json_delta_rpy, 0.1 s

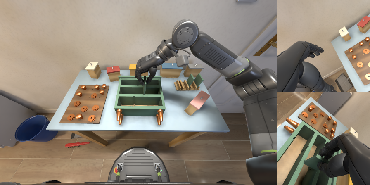R 429 -26 158, 0 1 -100, 4 100 1, 2, tips 15 37 124, 25 55 125, 6 55 125, -10 43 56, -21 38 53. L 329 419 367, 0 0 -100, -100 0 0, 96, tips 15 12 123, 21 -106 124, 4 -106 125, -13 -107 122, -28 -104 102. Base. Head 0 46. Camera 133 2 468, 60 0 -80, 0 -100 0

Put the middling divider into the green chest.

{"right": {"position": {"x": -0.2, "y": 0.5, "z": -5.0}, "grip": 0.00}}
